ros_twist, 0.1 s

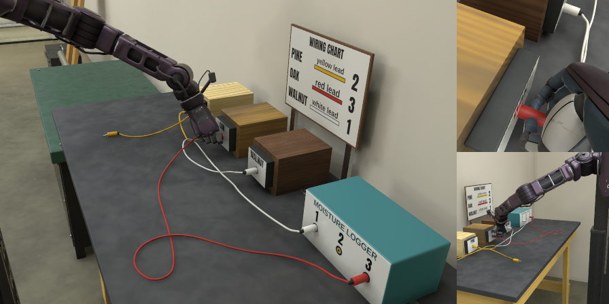R 51 -688 38, 25 -45 -86, -95 4 -29, 2, tips 13 28 90, 15 48 92, 5 38 53, -9 36 47, -18 35 43. Base. Camera -967 -229 586, 80 -39 -46, -43 -90 2

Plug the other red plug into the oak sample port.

twist: {linear: {x: 0.000, y: 0.020, z: -0.003}, angular: {x: 0.00, y: 0.00, z: 0.00}}
gripper: {position: 0.000}
thumb: {thumb_x: 0.000, thumb_y: 0.000, thumb_z: 0.000}
index: {index_x: 0.000, index_y: 0.000, index_z: 0.000}
middle: {middle_x: 0.000, middle_y: 0.000, middle_z: 0.000}
ring: {ring_x: 0.000, ring_y: 0.000, ring_z: 0.000}
little: {little_x: 0.000, little_y: 0.000, little_z: 0.000}
cmd_vel: {linear: {x: 0.000, y: 0.000}, angular: {z: 0.00}}
